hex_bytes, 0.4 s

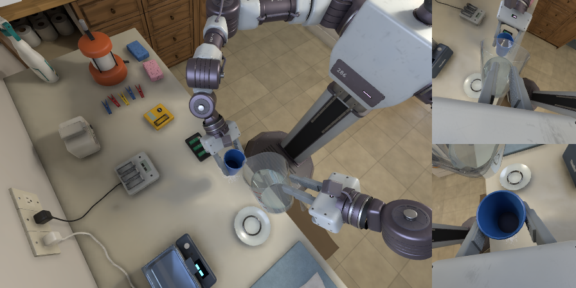R 109 631 210, 47 67 -57, -77 0 -63, 62. L 208 491 126, -56 67 49, 65 -1 76, 22. Camera 760, 7 91 41, 100 -7 0

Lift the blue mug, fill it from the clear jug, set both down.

7F78017F78008008008908E680E8C37F15AF7EDFED
